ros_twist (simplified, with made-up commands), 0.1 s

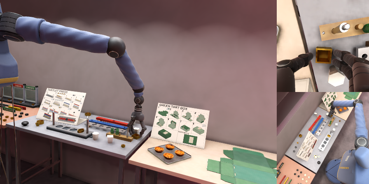R 542 -878 841, -1 0 -100, 38 92 0, 58, tips 0 -40 176, 15 40 178, -15 40 178. Base. Camera -900 -1172 1419, 96 20 -17, 22 -97 7

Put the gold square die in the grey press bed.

twist: {linear: {x: -0.002, y: 0.000, z: -0.016}, angular: {x: 0.00, y: 0.00, z: 0.00}}
gripper: {position: 0.049}
thumb: {thumb_x: 0.000, thumb_y: 0.000, thumb_z: 0.000}
index: {index_x: 0.000, index_y: 0.000, index_z: 0.000}
middle: {middle_x: 0.000, middle_y: 0.000, middle_z: 0.000}
cmd_vel: {linear: {x: 0.000, y: 0.000}, angular: {z: 0.00}}
